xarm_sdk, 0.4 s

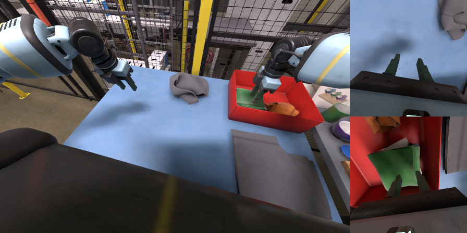R 653 -239 113, 0 1 -100, -100 -1 0, 38. L 512 306 172, 25 -9 -96, 0 -100 9, 45. Base. Head 14 54. Camera 184 18 501, 56 14 -81, 25 -97 0
right.set_servo_cartesian([652.8, -239.1, 113.1, 179.8, 0.4, -89.2])
right.set_gripper_position(293)
left.set_servo_cartesian([511.6, 306.0, 172.1, 174.4, -14.2, 1.4])
left.set_gripper_position(349)
base.move(0.0, 0.0, 0.0)
head.move(14.4, 54.5)

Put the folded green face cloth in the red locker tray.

right.set_servo_cartesian([655.1, -239.3, 108.9, 180.1, 0.2, -89.4])
left.set_servo_cartesian([511.3, 306.2, 172.5, 174.3, -14.2, 1.4])
base.move(0.0, 0.1, 0.0)
